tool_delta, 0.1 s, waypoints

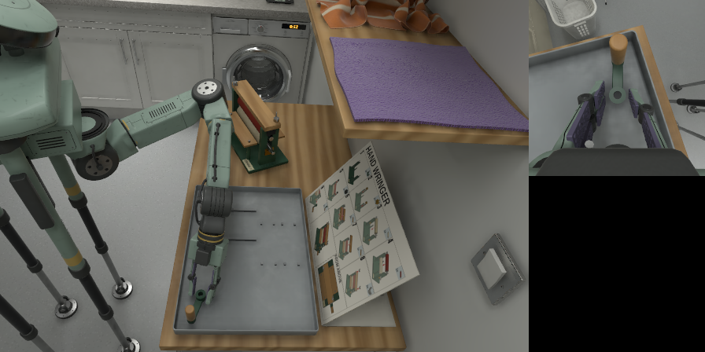R -102 859 427, -13 86 -49, -97 0 26, 37. Base. Camera 890, 5 71 70, 100 -7 0

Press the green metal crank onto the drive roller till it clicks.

R500500500500499500463 B500500500
